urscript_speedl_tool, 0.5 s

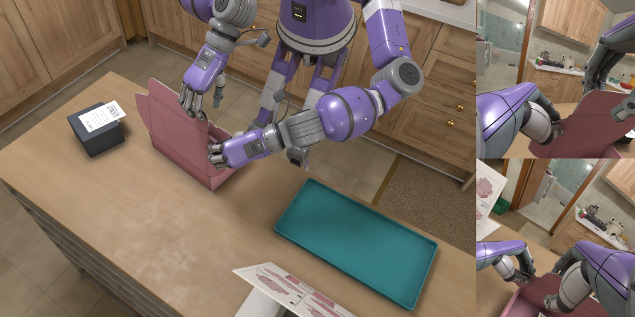R -68 608 619, -1 100 -1, -67 -2 -74, 37, tips 15 21 124, 21 73 125, 4 73 126, -13 73 121. L -58 686 570, -65 61 46, 66 16 73, 0, tips 15 -39 123, 21 -51 125, 3 -51 125, -12 -51 121. Base. Camera 864, 0 79 62, 100 0 0

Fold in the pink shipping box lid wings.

speedl(in_tool([0.000, -0.063, 0.033, -0.31, 0.00, 0.00]), a=5) # right
rq_move(159) # right
set_thumb([0.000, 0.000, 0.000]) # right
set_index([-0.001, -0.002, 0.000]) # right
set_middle([0.000, 0.000, -0.002]) # right
set_ring([0.000, 0.000, 0.000]) # right
speedl(in_tool([0.000, 0.000, 0.000, 0.00, 0.00, 0.00]), a=5) # left
rq_move(255) # left
set_thumb([0.000, 0.000, 0.000]) # left
set_index([0.000, 0.000, 0.000]) # left
set_middle([0.000, 0.000, 0.000]) # left
set_ring([0.000, 0.000, 0.000]) # left
set_base([0.000, 0.000, 0.000])
